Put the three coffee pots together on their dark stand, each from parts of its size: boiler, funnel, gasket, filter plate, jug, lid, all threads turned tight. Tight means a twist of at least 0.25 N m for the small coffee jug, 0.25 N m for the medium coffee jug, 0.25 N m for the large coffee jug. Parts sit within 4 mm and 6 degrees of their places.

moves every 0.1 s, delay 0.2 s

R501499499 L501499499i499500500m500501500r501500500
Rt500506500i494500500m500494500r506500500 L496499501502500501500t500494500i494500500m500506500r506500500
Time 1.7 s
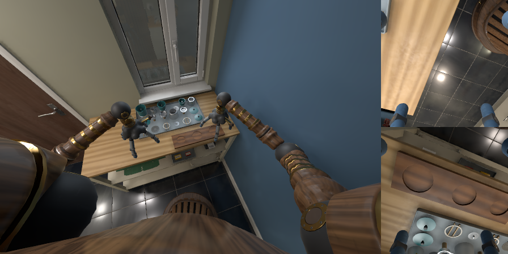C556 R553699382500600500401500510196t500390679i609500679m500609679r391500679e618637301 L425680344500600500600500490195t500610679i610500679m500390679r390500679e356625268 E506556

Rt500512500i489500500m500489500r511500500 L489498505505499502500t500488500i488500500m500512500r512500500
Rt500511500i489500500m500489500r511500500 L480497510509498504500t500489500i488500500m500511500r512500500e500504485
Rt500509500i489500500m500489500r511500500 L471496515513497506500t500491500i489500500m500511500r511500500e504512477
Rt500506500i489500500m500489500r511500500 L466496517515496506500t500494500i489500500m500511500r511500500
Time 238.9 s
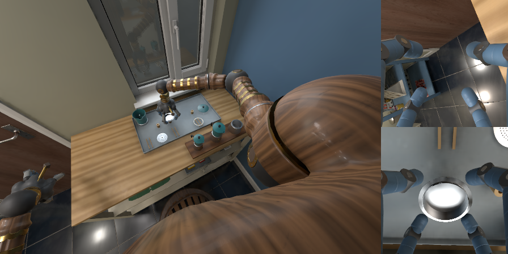C556 R464695400500600500404500527087t500446679i553500679m500553679r447500679e561596375 L315675275437571532567529568090t500555679i554500679m500445679r446500679e388638153 E471557

hold
Rt500503500i497500500m500497500r503500500
R501500499t500505500i495500500m500495500r505500500
Rt500505500i495500500m500495500
Rt500505500i495500500m500495500r505500500
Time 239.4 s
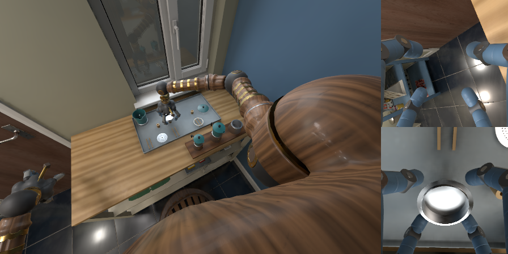C556 R464696400500600500404500527085t500448679i552500679m500552679r448500679e561597375 L315675275437571532567529568090t500555679i554500679m500445679r446500679e388638153 E471557

Rt500505500i495500500m500495500r505500500
Rt500501500i498500500m500498500r501500500
Rt500501500i498500500m500498500r502500500
Rt500502500i498500500r502500500
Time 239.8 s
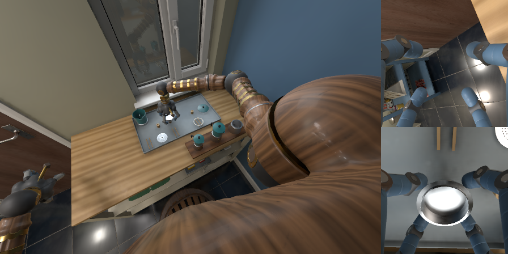C556 R464697400500600500404500527071t500455679i545500679m500545679r455500679e561597375 L315675275437571532567529568090t500555679i554500679m500445679r446500679e388638153 E471557

Rt500502500m500498500r502500500
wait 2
R502488500
R502475500
R504463499
R508457498e511478505
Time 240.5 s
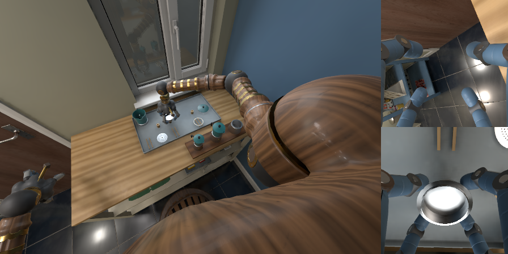C556 R464693400500600500404500527069t500456679i544500679m500544679r456500679e562594375 L315675275437571532567529568090t500555679i554500679m500445679r446500679e388638152 E471557

R517460498e517476504
R527468496m499500500
R539478494t500501500
R548486493
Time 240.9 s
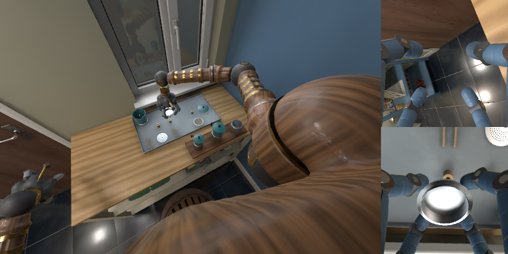C556 R469676399500600501404500527069t500456679i544500679m500544679r456500679e572585377 L316675275437571532567529568090t500555679i554500679m500445679r446500679e388638153 E471557

R551490492m500500499e546492489
R552492492e545491487
R552493492e545492484
R552494492m500499500e545493481
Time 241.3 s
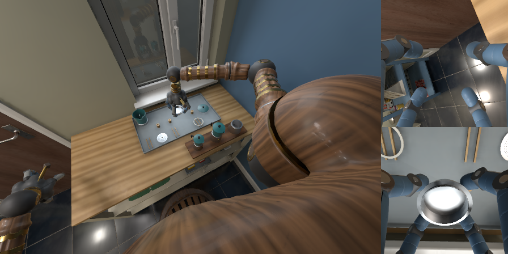C556 R486671396500600501404499527069t500456679i544500679m500544679r456500679e587583373 L315675275437570532567529568090t500555679i554500679m500445679r446500679e388638152 E471557

R552493492
R552493492
R551493492
R551494492e539490473
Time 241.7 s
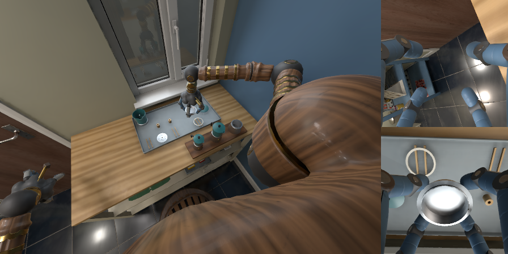C556 R512667393499600501404499527069t500456679i544500679m500544679r456500679e613578361 L315675275437571532567529568090t500555679i554500679m500445679r446500679e387638153 E471557

R552494492e538487471
R552493492m501499500e538487468
R551492491
R551492492
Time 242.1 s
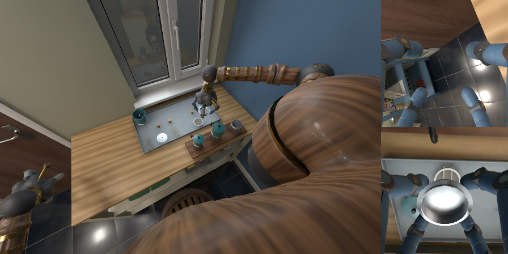C556 R532665390500600500404499527069t500456679i544500679m500544679r456500679e627575351 L315675275437570532567529568090t500555679i554500679m500445679r446500679e387638153 E471557

R551493492
R551494492m500498500
R551494491t500500499e526486462
R551494492
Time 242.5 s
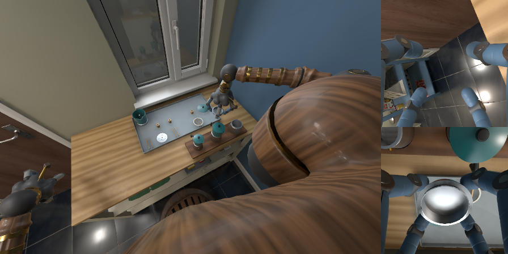C556 R555662387500600500404499527069t500456679i544500679m501544679r456500679e643571334 L315675276437570532567529568090t500555679i554500679m500445679r446500679e387638153 E471557

R549500492
R545508492
R535515494m499499499
R525520496t500501500
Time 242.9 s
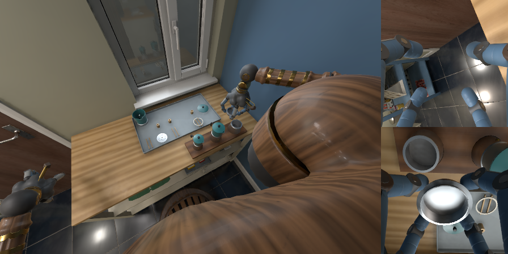C556 R577661384500600500404500527068t500456678i544500679m501543679r456500679e653567317 L315675276437570532567529568090t500555679i554500679m500445679r446500679e387638153 E471557

R516525497e503509492
R510527498
R506528498t500501501m500500501
R503527498m500500501
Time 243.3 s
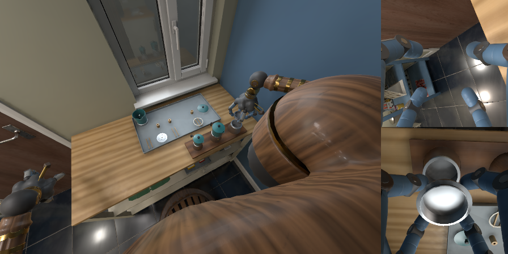C556 R590672382500600500404500527068t500456678i544500679m500543679r456500679e657572308 L315675276437570532567529568090t500555679i554500679m500445679r446500679e387638154 E471557

R501524498m501500500
R500519498m500499499
R499510499
R500502499
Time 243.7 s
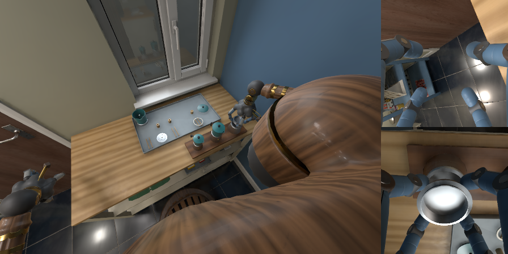C556 R591682381500600500404500527069t500456679i544500679m500544679r456500679e656577308 L315675276437570532567529568090t500555679i554500679m500445679r446500679e387638153 E471557

Rt500501499
hold
hold
hold
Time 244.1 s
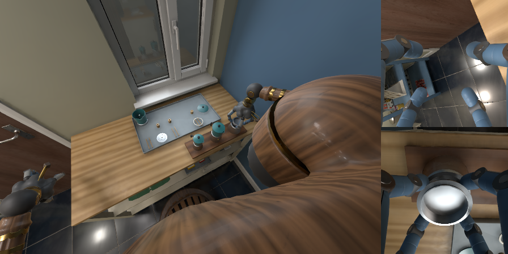C556 R591685381500600500404500527068t500456679i544500679m500544679r456500679e656579308 L315675276437570532567529568090t500555679i554500679m500445679r446500679e387638153 E471557

R499499499
R498498498
hold
Rm501499500
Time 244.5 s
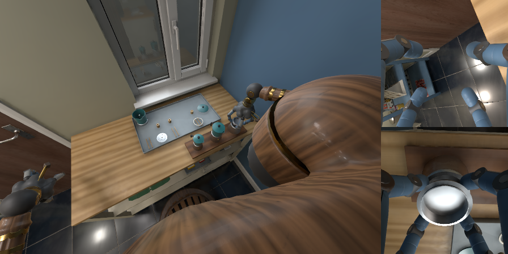C556 R591685381500600500404500527068t500456679i544500679m500544679r456500679e656579308 L315675276437570532567529568090t500555679i554500679m500445679r446500679e387638153 E471557

Rt500500499
hold
hold
Rt500500501
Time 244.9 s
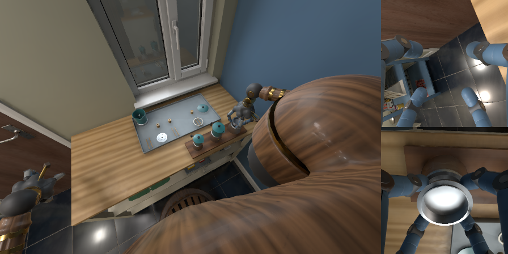C556 R591685381500600500404500527068t500456678i544500679m501544679r456500679e656579308 L315675276437570532567529568090t500555679i554500679m500445679r446500679e387638153 E471557

R500501499t500499501i499500500r501500500
R501503499m499498499
R501505498t500501500i498500500r502500500
R500505498
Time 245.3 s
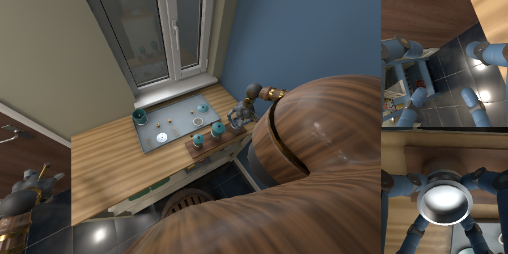C556 R591685381500600500404500527069t500455679i544500679m501544679r456500679e656580308 L315675276437570532567529568090t500555679i554500679m500445679r446500679e387638153 E471557

R500504499m500498500
hold
Rm500500501
hold
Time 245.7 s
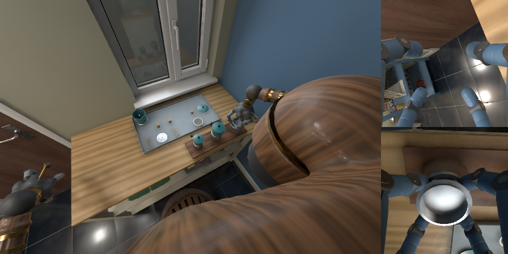C556 R591687381500600500404500527067t500455679i543500679m500542678r457500679e656581308 L315675276437570532567529568090t500555679i554500679m500445679r446500679e387638154 E471557

hold
R500503499t500500499
R500504499t500500499i499500500r501500500
R501506499t500499500i501500500m500501500r499500500
R501507498t500499500i502500500m500503500r498500500
R501508498500500499500t500498500i503500500m500504501r497500500
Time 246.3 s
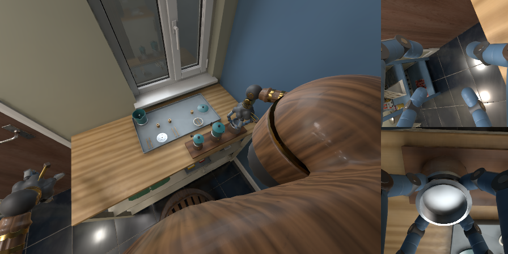C556 R591687382499600500404499527067t500454679i543500679m500541677r457500679e656581308 L315675276437570532567529568090t500555679i554500679m500445679r446500679e387638154 E471557

R501508499t500497500i504500500m500505501r496500500
Rt500492500i512501501m500512502r489500501
Rt500490500i516501501m500517503r486500501
Ri514501501m501520504
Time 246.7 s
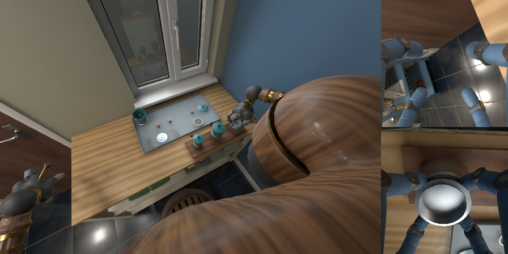C556 R591688382499600501404499527071t500451679i543499677m500541676r454500678e656582308 L315675276437571532567529568090t500555679i554500679m500445679r446500679e387639154 E471557

Rt500499500i504500500m500508502r497500500
R501497498i499500500m500500501
R500488498i497500500m500496500r502500500
R500480498t500501500e501485503
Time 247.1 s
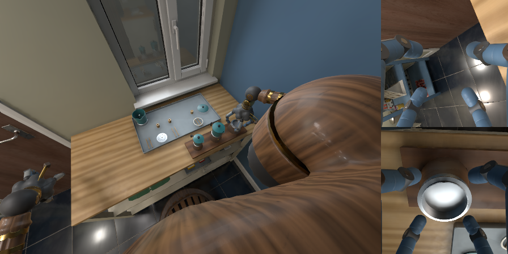C556 R591690381499600500404499527096t500443679i558500679m500559679r443500679e655583307 L315675276437570532567529568090t500555679i554500679m500445679r446500679e386638153 E471557

R500478499
R500480499
R500488499
hold
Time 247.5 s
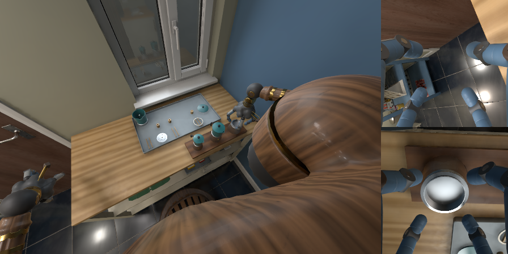C556 R591683381500600500404500527091t500445679i555500679m500555679r445500679e656578308 L315675276437570532567529568090t500555679i554500679m500445679r446500679e387638154 E471557

hold
hold
Rt500506500i495500500m500494500r506500500
Rt500511500i489500500m500488500r512500500
R500499500t500512500i488500500m500488500r512500500
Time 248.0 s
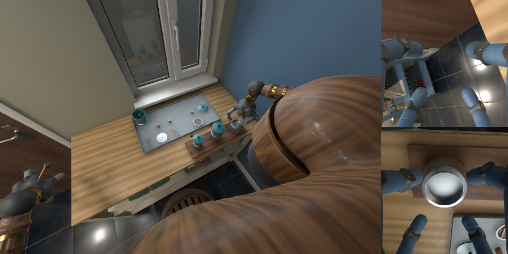C556 R591680381500600500404500527090t500445679i555500679m500555679r445500679e656576307 L315675276437570532567529568090t500555679i554500679m500445679r446500679e387638153 E471557

Rt500511500i488500500m500488500r512500500
Rt500501499i498500499m500498499r502500499
Rt500501499i499500499m500498499r503500499
Rt500502500i497500500m500497500r503500500
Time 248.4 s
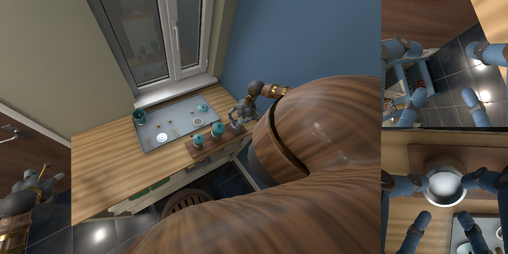C556 R591680381500600500404500527063t500459679i542500679m500541679r458500679e656576308 L315675276437570532567529568090t500555679i554500679m500445679r446500679e387638153 E471557

Rt500502500i498500500m500498500r502500500
hold
Rt500501500i499500500m500499500r501500500
Rt500500501m500499500r501500500
Rt500500501
Rt500501500m500499500r501500500
hold
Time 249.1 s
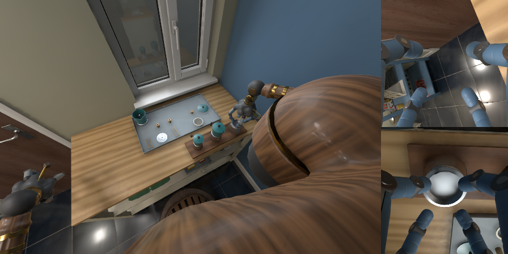C556 R591680381500600500404500527057t500461679i539500678m500538678r462500679e656576308 L315675276437570532567529568090t500555679i554500679m500445679r446500679e387638153 E471557

Rm500499500r501500500
Ri499500500
Rt500501500
hold
Rm500501500
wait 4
R499502499
R499505498
R500507498
R501506499
R500506499
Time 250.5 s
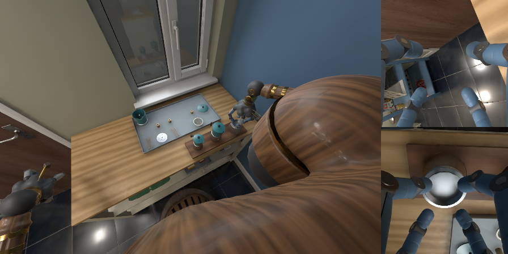C556 R591682381500600500404500527057t500462679i539500678m500539679r462500679e656577308 L315675276437570532567529568090t500555679i554500679m500445679r446500679e387638153 E471557

R500506499
R500506499
R500505499
R500503499
